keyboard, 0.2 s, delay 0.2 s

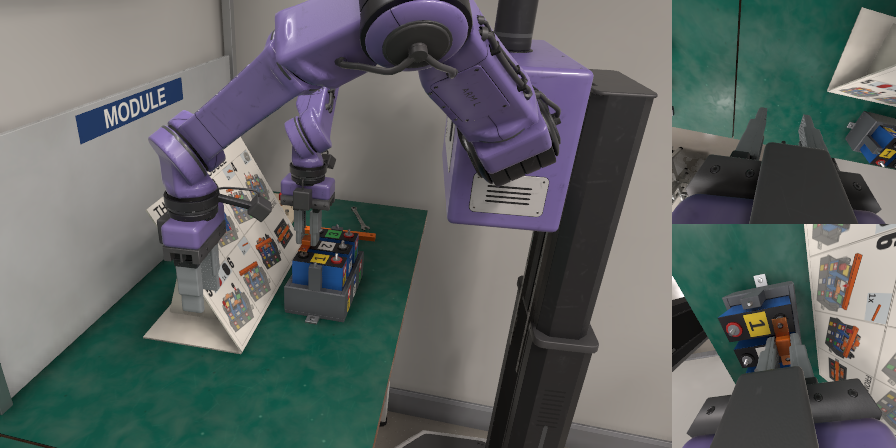R -42 492 951, 0 100 0, -97 0 24, 19. L -177 422 640, 0 100 0, 18 0 98, 46. Base. Camera 1435, 1 44 90, 100 -3 0

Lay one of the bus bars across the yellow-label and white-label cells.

R> d1 f4 w1 x5
